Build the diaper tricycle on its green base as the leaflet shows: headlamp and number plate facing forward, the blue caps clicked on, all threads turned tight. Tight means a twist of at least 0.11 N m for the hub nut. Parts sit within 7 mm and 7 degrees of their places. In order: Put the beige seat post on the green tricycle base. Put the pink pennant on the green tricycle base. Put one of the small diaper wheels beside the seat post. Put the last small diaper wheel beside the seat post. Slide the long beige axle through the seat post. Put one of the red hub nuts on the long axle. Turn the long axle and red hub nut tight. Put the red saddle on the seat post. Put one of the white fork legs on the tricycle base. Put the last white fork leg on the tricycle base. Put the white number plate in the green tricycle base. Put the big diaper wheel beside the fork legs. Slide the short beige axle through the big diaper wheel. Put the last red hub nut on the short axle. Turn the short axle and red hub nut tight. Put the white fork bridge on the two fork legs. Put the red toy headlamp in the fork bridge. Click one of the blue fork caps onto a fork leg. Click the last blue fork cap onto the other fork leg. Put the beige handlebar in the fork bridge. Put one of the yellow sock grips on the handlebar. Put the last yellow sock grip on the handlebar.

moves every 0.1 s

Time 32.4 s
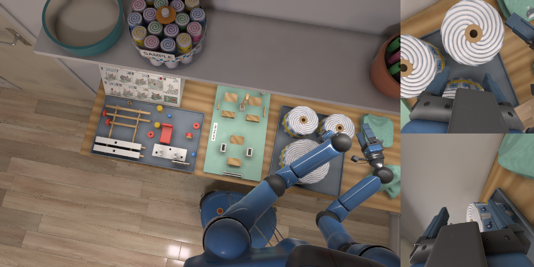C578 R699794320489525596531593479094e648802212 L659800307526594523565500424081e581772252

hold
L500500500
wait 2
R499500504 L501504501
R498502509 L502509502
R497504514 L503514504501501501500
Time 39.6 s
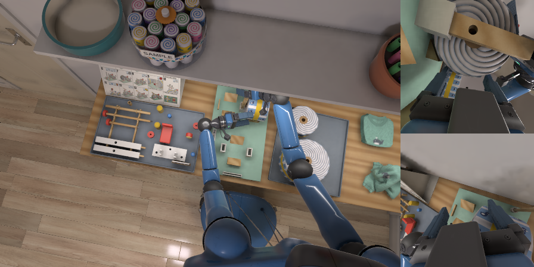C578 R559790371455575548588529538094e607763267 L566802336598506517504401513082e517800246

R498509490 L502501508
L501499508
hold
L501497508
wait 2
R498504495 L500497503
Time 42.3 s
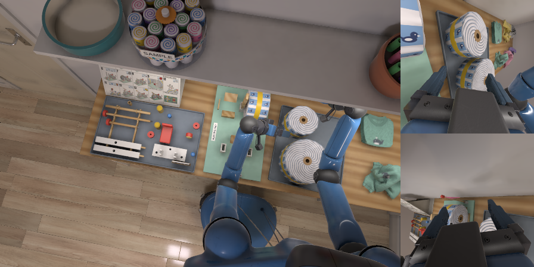C578 R630765359461566565588547505094e640776259 L599790316573568503561436454094e535796252

R561505477502516504500 L518500496507506508500
R558507473503517503500 L509500498
R556509469503518503500
R553513466502518502500
R550518465502517501500
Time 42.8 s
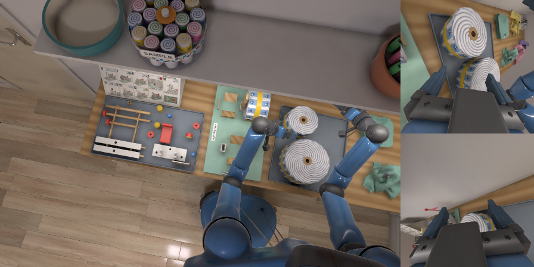C578 R662770343481560577583553480094e650788243 L604790315568573503563443447094e539795253

R543522467503515501500
R535523471503512501500
R524520479502508501500
R514515486501505500500
R506507493500503500500
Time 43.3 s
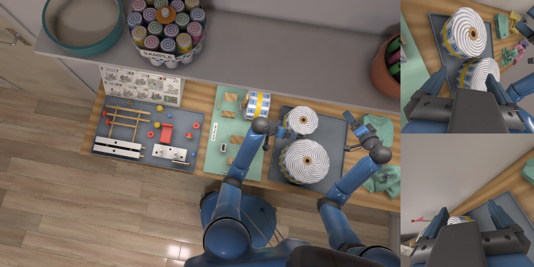C578 R679781330495556582576555466094e649797228 L604790315568573503563443447094e539795253

R502502498
hold
hold
L500499499
R499494500e500495501 L500494499e500495500
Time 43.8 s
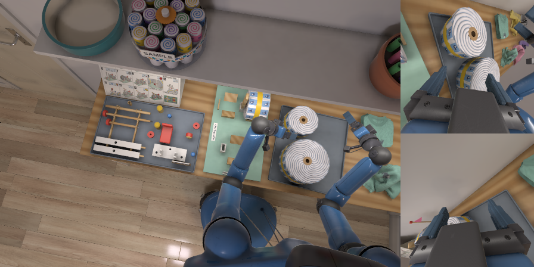C578 R680781329496557582576555465094e649797227 L604790315568573503563443447094e539795253

R499486500e500487501 L500487500e500487500
R500479500e500480501 L500480500e500480501
R500477499e500478501 L499477499e500478501
R500479499e500479500 L499478499e500479500
R500485499e499483499 L500484500e500483499
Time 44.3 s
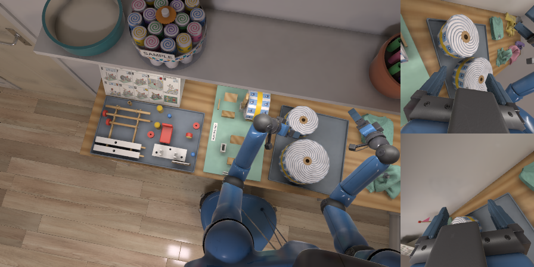C578 R680770329496557582576555465094e649787228 L604779314569573503563443447094e539785254

R500494500e499491499 Le500491499
hold
hold
hold
hold
B500501500
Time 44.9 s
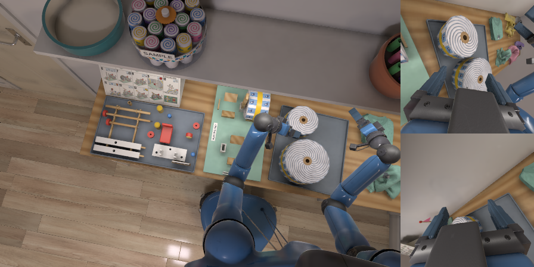C578 R680769329496557582576555465094e649785227 L604779315568573503563443447094e539783253

B500507500
B500519500
B500534500
B500546500
B500553500
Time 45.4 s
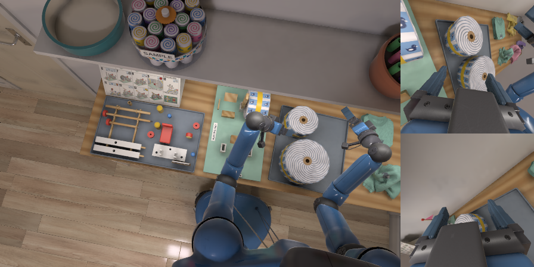C578 R668770331496557582575556465094e636785230 L593779317568573503563444447094e526783256

B501556500
B501556500
B500552500
B500544499
B500533499
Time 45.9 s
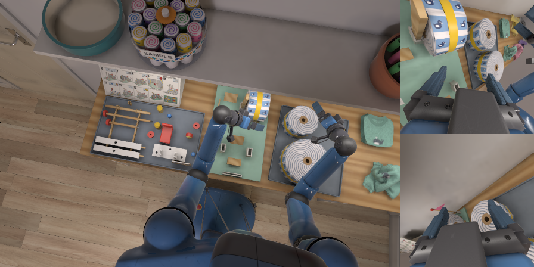C578 R637769337496557582576555465094e607785235 L562778323569573503563443447094e497783261

B500520500
hold
hold
hold
hold
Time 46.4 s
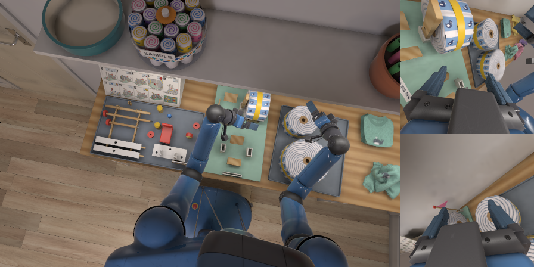C578 R634770338496557582576555465094e602785236 L559778323568573503563443447094e493783262

hold
hold
hold
hold
hold
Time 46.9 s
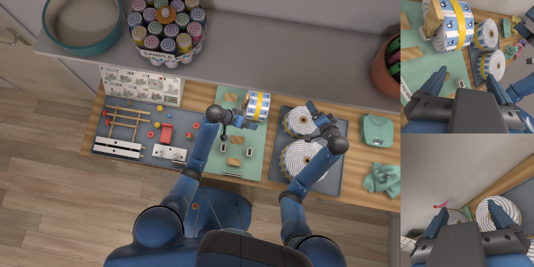C578 R632769338496557582576555465094e602785236 L557778323569573503563443447094e492783262

hold
R502502497 L503498498501501501500
R504506494500501500500 L506497496502501502500
R511516489501503501500 L516501495504503505500
R518527483501505502500 L529506494506506508500
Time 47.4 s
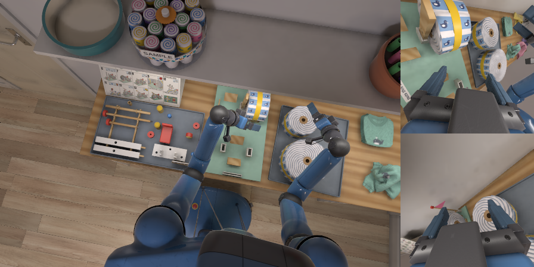C578 R636773336498556583575556464094e602786233 L561778322566575504564447444094e495782262

R528536478501507502500 L543509494510510513500
R533540477502508501500 L552510496514514516500
R525537483502506500500 L556512498516516516500
R512530492502504499500 L556515500516515515500
R501520500501503499500 L553519502515514512500
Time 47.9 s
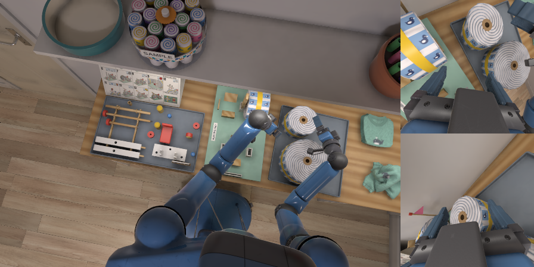C578 R648792326506554584570558458094e597791220 L589785321545589510556481420094e515773264

R496511504500502499500 L549524503514513509500
R496504504 L542527505512511507500
L534526505509508505500
L523522504505504503500
L513516504502502501500
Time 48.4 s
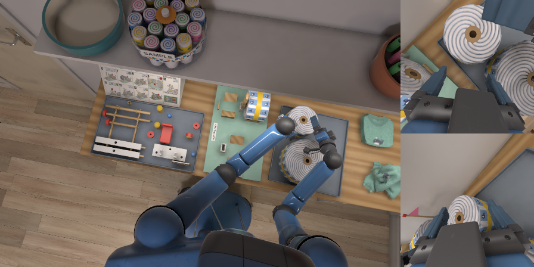C578 R647795328508554584569558457094e596792220 L610798323535591520542504409094e528764263

R500499500 L506508503
hold
L499500500
hold
hold
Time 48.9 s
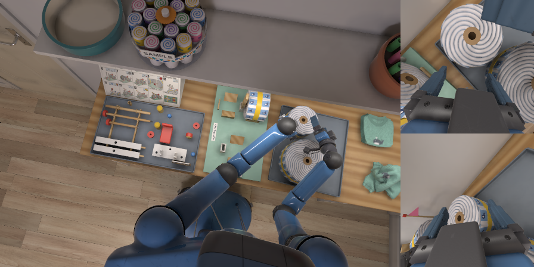C578 R647795328508554584569558457094e596792220 L612801323536591520541504409094e529763263

hold
R500502504 L501504501
R499504508 L502508503
R499507512 L503513504
R499509514 L505516505
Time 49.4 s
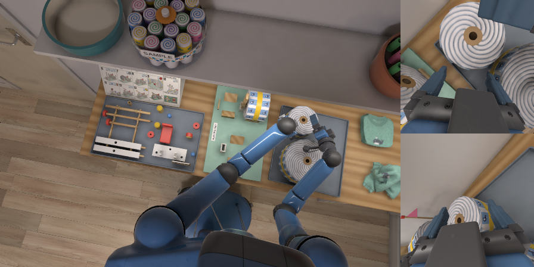C578 R647797331508554584569558457094e596791221 L613804324536591520541504409094e530762264

R499509514 L505515504
R499507511 L505511503
R498504507 L505507502
R496502504 L506503501
R493500502 L508500501
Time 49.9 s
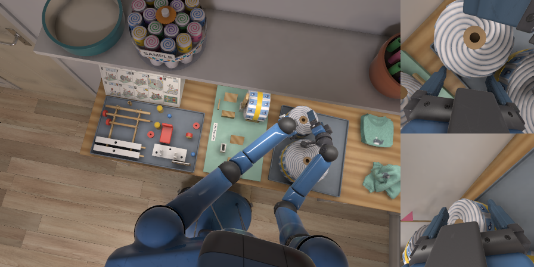C578 R646800336508554584569558457094e597790224 L616810326535591520541504409094e532759265

R491499500 L509499501
R489496499 L509496500501500499500
R490493499 L509492500
R490492500 L509488501
R490489500 L509483501
